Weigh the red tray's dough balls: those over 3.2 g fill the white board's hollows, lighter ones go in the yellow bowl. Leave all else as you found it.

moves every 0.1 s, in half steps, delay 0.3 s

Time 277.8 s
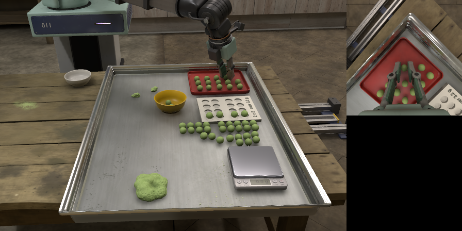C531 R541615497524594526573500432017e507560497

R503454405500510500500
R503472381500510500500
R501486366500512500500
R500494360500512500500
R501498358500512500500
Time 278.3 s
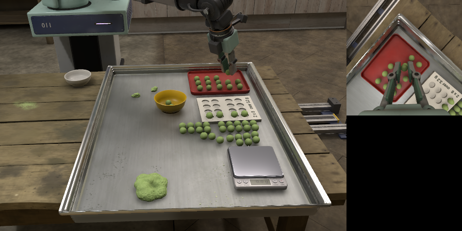C531 R541607487526593525570500429017e507553491

R501500358500512500500
R501502358500512500500
R501502358500512500500
R501500358500512500500
R501500358500512502500
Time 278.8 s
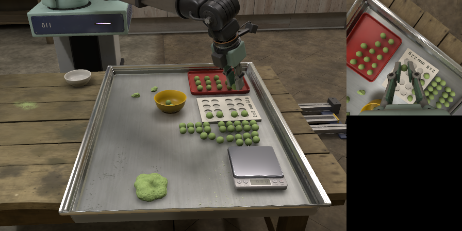C531 R541606459528593523564500423017e508552466

R499500358500512502500
R500500360498512500500
R501500358498512500500
R500500360498512500500
R500502360500512500500
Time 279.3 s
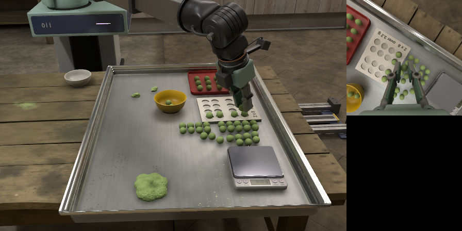C531 R541606427529593521557501418017e509552435

R499506366500512500500
R501514380500512500500
R501520403500512500500
R499526435
R500528465
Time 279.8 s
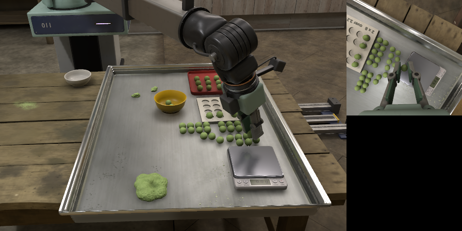C531 R541606402531593519551500414017e509552415

R500524488498502500500
R501516496498502500505
hold
hold
hold
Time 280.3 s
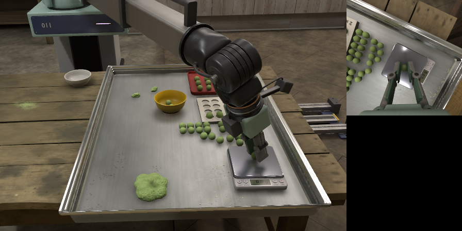C531 R541611391532593517547500412017e509557403

hold
hold
hold
R498502500
hold
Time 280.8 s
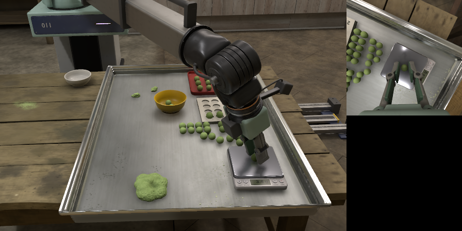C531 R541612391532593517547500411022e509557403

hold
R500500500
hold
hold
R500500500500498502493
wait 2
R500500500500500500500
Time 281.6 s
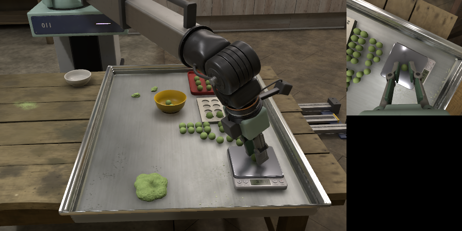C531 R541612391532593517547500411022e509558403

hold
hold
hold
hold
R500488502
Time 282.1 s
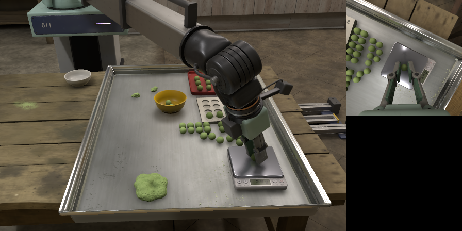C531 R541612391531593517547500412017e510558403

R497476508
R488466534500496500500
R478466565500490500500
R467476596500486500500
R460486613500482500500
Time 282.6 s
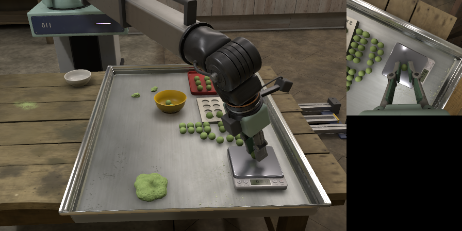C531 R540609393531593517547500412017e509555404

R456494622500482500500
R455496626500482500500
R455498626502482500500
R453500626502482500500
R456502622502482500500
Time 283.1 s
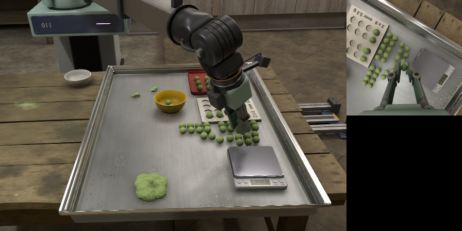C531 R533606414529593520557500418017e502552424

R459504619500482500500
R463508603500482500500
R469512586500482500500
R477516559500482500500
R485518538502484500500
